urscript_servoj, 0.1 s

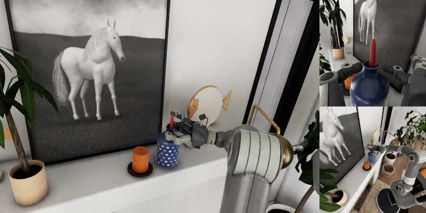R joints 85 9 -4 112 50 115 -70, 351 -454 171, 100 9 0, 9 -100 0, 51, tips 0 -39 162, 30 108 170, 0 36 165, -30 108 170. Torso joints 921. Camera 171 304 598, 27 -88 -38, -94 -32 9
servoj([1.4751, 0.1646, -0.0754, 1.9475, 0.8802, 2.0091, -1.2231])
rq_move(169)
set_thumb([0.000, -0.039, 0.162])
set_index([0.030, 0.108, 0.170])
set_middle([0.000, 0.036, 0.165])
set_ring([-0.030, 0.108, 0.170])
set_torso([0.921])

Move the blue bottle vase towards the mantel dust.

servoj([1.4743, 0.1627, -0.0749, 1.9494, 0.8813, 2.0077, -1.2229])
rq_move(160)
set_thumb([0.000, -0.041, 0.163])
set_index([0.030, 0.123, 0.159])
set_middle([0.000, 0.039, 0.166])
set_ring([-0.030, 0.120, 0.161])
